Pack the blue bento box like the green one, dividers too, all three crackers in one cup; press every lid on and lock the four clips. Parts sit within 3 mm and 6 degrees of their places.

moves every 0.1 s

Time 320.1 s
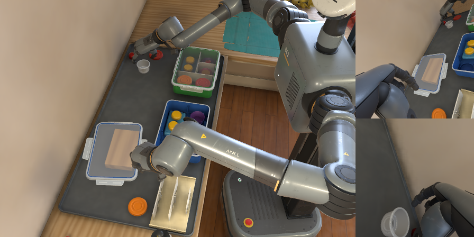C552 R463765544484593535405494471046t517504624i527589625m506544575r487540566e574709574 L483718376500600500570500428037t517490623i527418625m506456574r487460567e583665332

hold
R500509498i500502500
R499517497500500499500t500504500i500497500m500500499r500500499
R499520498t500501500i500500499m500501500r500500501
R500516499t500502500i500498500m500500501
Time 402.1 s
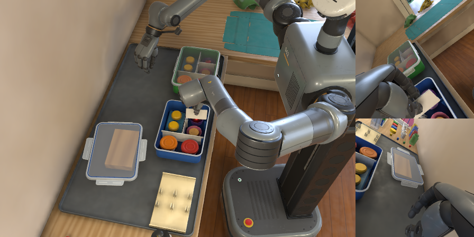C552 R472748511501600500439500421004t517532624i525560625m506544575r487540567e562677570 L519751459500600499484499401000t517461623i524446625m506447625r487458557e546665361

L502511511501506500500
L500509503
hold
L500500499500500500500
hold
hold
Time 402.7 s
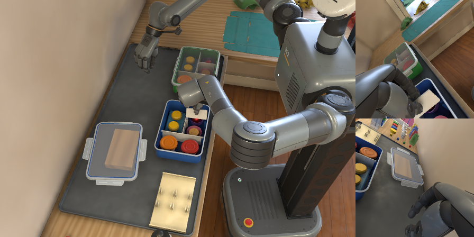C552 R472748510501600500439500421004t517532624i525560625m506544575r487540567e562677570 L519754460500600500481500402000t517461623i524446625m506447625r487458557e543669363

L500505499504502500500e501505496
L501511499507503500500e501514492
L501513499506502500500
L500511500
L500510500
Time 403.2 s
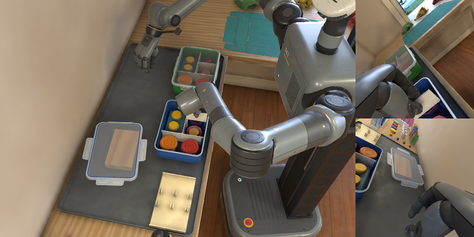C552 R472748510501600500439500421004t517532624i525560625m506544575r487540567e562677570 L519759460500600507478507403000t517461623i524446625m506447625r487458557e543674361

L500508501t503487496r500499499
L500505500
hold
hold
hold
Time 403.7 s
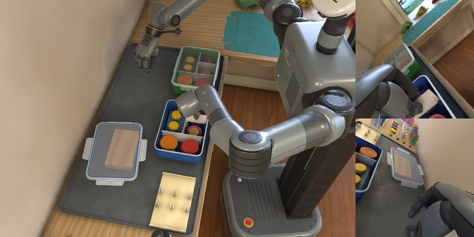C552 R472748510501600500439500421004t517532624i525560625m506544575r487540567e562677570 L519761460500600507478507403000t517461624i524446625m506447625r486457556e542675361

hold
L500506500
L500513500
L500518501
L500518501e495507507
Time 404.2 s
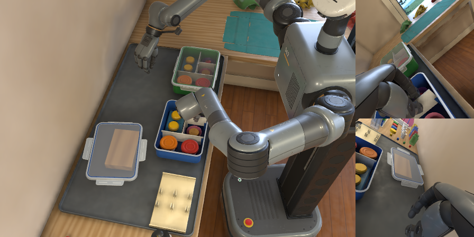C552 R472748510501600500439500421004t517532624i525560625m506544575r487540567e562677570 L519765460500600507478507403000t517461624i524446625m506447625r486457556e541678362

L500515500
L500511500t501490497i500506498m500505498
L501506500t500497499i500502499m500502499
L500502500t500501500i500499500m500499500
Li500498500
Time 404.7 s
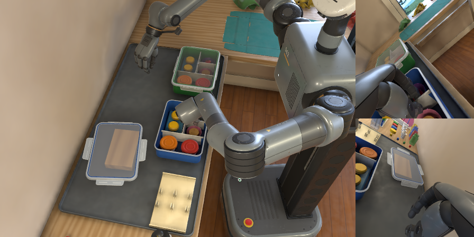C552 R472748510501600500439500421004t517532624i525560625m506544575r487540567e562677570 L519771461500600507478507403000t517462624i524445625m506446625r486457556e540680364

Lt500502500i500498500m500498500
Lt500502500i500497500m500497500
Lt500506500i501494500m500493500r500501502
Lt500504500r500501505
Lm500497500r500501505
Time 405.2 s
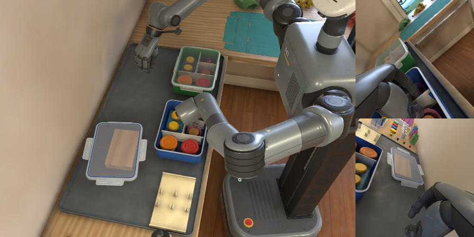C552 R472748510501600500439500421004t517532624i525560625m506544575r487540567e562677570 L519771461500600507478507403011t517467624i525440625m506439625r487458558e540680364

Li500499500r500501505
Lr500501505
Lr500501505
hold
hold
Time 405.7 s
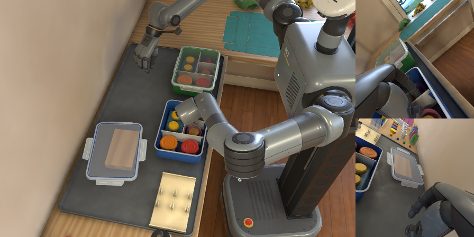C552 R472748510501600500439500421004t517532624i525560625m506544575r487540567e562677570 L519771461500600507478507403012t517468624i525438625m506439625r487459566e540680364

L500490500
L500480500
L501476500
L501479500
L500487500
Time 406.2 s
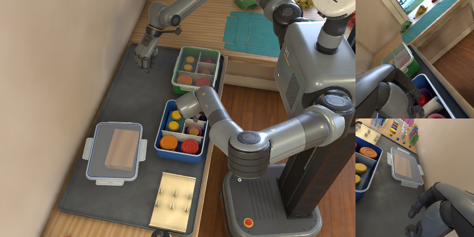C552 R473748510501600500439500421004t517532624i525560625m506544575r487540567e562677570 L519762461500600507478507403012t517468624i525438625m506439625r487459566e542676362

L500495500
Le499497503
hold
hold
R500499500
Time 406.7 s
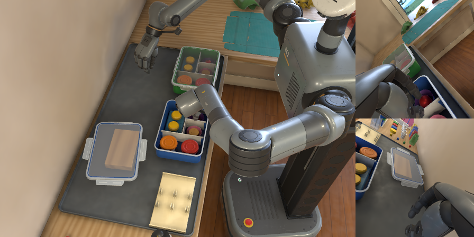C552 R472748510501600500439500421004t517532624i525560625m506544575r487540567e562677570 L519761461500600507478507403012t517468624i525438625m506439625r487459566e542675362

R500495500e500494500 L500495500e500496500
R500488500e500486500 L500488500e500488500
R500480500e500480500 L501481500e500480501
R501475500e501478500 L501475500e501478500
R501475500e501480500 L500475500e501479499
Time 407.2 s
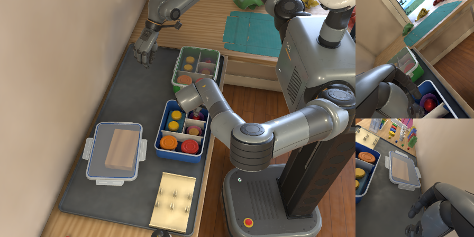C552 R472740510501600500439500421004t517532624i525560625m506544575r487540567e562669570 L519753461500600507478507403012t517468624i525438625m506439625r487459566e542668362

R500479500e501481501 L500479500e500481499
R500480500e500480500 L500479500e500480500
R500481500e500480500 L500481500e500481500
R500481500e500481500 L500482499e500481500
R500482500e500481500 L500483499e499481501
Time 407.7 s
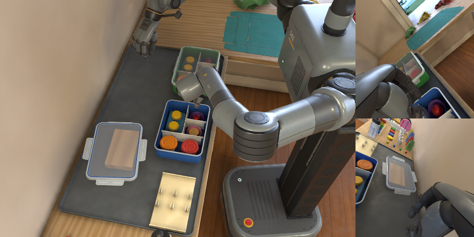C552 R472729511501600500439500421004t517532624i525560625m506544575r487540567e562659570 L519742461500600507478507403012t517468624i525438625m506439625r487459566e543657361

R500487500e499482500 L500486500e498483502
R500494500e499490500
Re500497500
hold
hold
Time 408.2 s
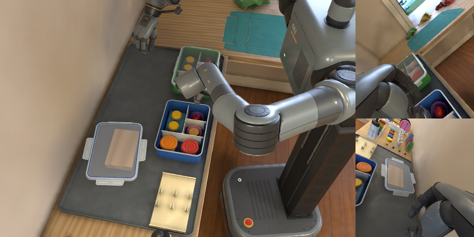C552 R472726511501600500439500421004t517532624i525560625m506544575r487540567e562654570 L519739461500600507478507403012t517468624i525438625m506439625r487459566e542653362

hold
hold
Lt500505501i501494502m500503497
Lt500518502i502479503m500513485
Lt500533501i503466501m500517468
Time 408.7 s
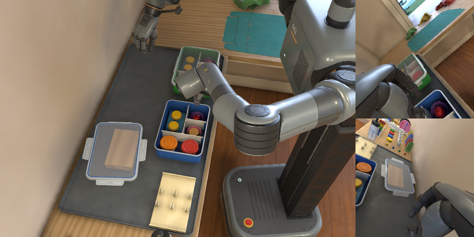C552 R472726511501600500439500421004t517532624i525560625m506544575r487540567e562654570 L519738461500600507478507403020t517474625i526430627m506444620r487459566e542653362

Lt500538497i503465497m500511461
Lt500528496i502477496m500503469
Lm500500484
Lm500500493
hold
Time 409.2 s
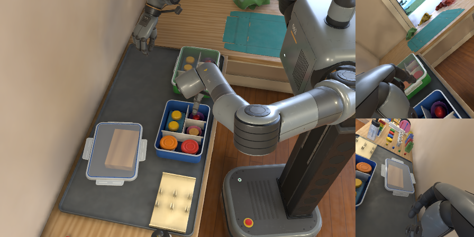C552 R472726511501600500439500421004t517532624i525560625m506544575r487540567e562654570 L519738461500600507478507403069t517512622i529396624m506456577r487459566e542653362

hold
L499499501
L496498503499499501500e499505500
L491496506499498501500e498512500
L485495508498496501500e497520500
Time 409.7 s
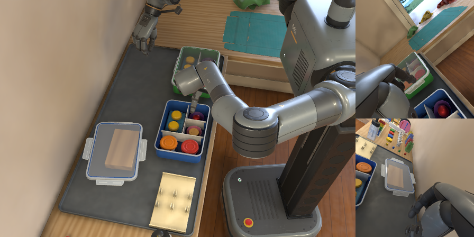C552 R472726510501600500439500421004t517532624i525560625m506544575r487540567e562654570 L516737462499600506480505402070t517513622i529396624m506456575r487459566e542655362

L477492509498493502500e497525500
L470490508498489503500e498531499
Re500501500 L462487505499484503500e500536499
L454485499499478504500e503538498
L448484490500472504500e506542498
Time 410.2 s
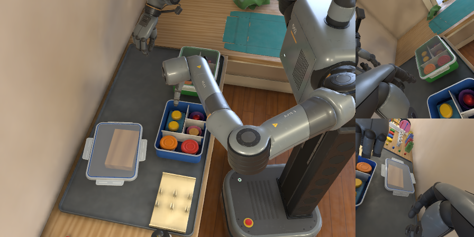C552 R472726511501600500439500421004t517532624i525560625m506544575r487540567e562654570 L496731464493600501509501400070t517513622i529396624m506456575r487459566e541672362

L442485477501465503500e510544497
L440488462501460501500e513546499
L441492447502456500500e516546499
L446499434503454499500e519543499
L456505426503454499500e521539499
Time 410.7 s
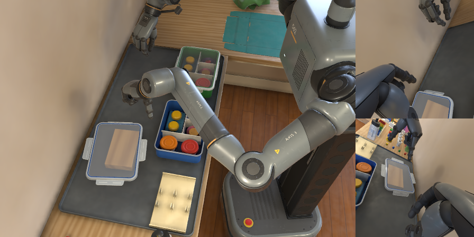C552 R472726511501600500439500421004t517532624i525560625m506544575r487540567e562654570 L466727438495600499576503435070t517513622i529396624m506456575r487459566e548696361

L467510422502455498500e522535499
L478515423502458498500e520530500
L487516432501464498500e518524500
L494514444500471498500e515518501
L499511459500480498500e511512501
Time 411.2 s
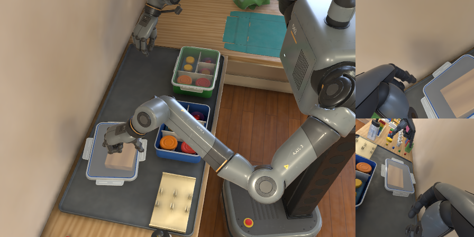C552 R472726510501600500439500421004t517532624i525560625m506544575r487540567e562654570 L457734404500600500600500493070t517513622i529396624m506456575r487459566e558710361

L500506478500489500500e506506500
L500502492499496500500e502502500
hold
hold
hold
